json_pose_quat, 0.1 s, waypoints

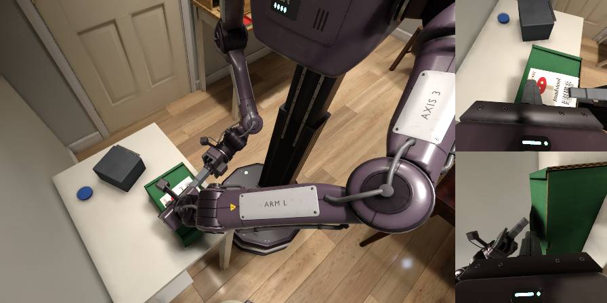R 384 -81 102, 99 7 -12, -12 2 -99, 0. L 477 -80 112, 5 -61 -79, -100 -7 0, 0. Base. Camera 581 218 801, -43 -37 -83, -68 73 3
{"right": {"position": [0.384, -0.081, 0.102], "rotation": [0.491, -0.541, 0.518, -0.445], "gripper": 0.000}, "left": {"position": [0.477, -0.080, 0.112], "rotation": [0.220, 0.693, -0.644, 0.238], "gripper": 0.000}, "base": [0.000, 0.000, 0.000]}

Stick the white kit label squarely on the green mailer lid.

{"right": {"position": [0.383, -0.081, 0.098]}, "left": {"position": [0.477, -0.084, 0.098], "rotation": [0.222, 0.696, -0.639, 0.240], "gripper": 0.001}}
